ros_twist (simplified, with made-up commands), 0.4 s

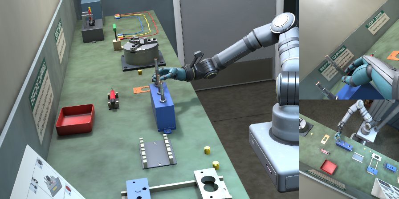R 452 -243 119, 60 80 5, 80 -60 2, 7, tips 14 30 105, 18 50 105, 4 50 105. Base. Camera 540 1124 685, -3 -90 -42, -99 9 -11

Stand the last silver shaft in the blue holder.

twist: {linear: {x: 0.000, y: 0.000, z: 0.000}, angular: {x: 0.00, y: 0.00, z: 0.00}}
gripper: {position: 0.012}
thumb: {thumb_x: -0.003, thumb_y: -0.027, thumb_z: 0.007}
index: {index_x: 0.001, index_y: 0.022, index_z: 0.006}
middle: {middle_x: 0.000, middle_y: 0.014, middle_z: 0.004}
cmd_vel: {linear: {x: 0.000, y: 0.000}, angular: {z: 0.000}}
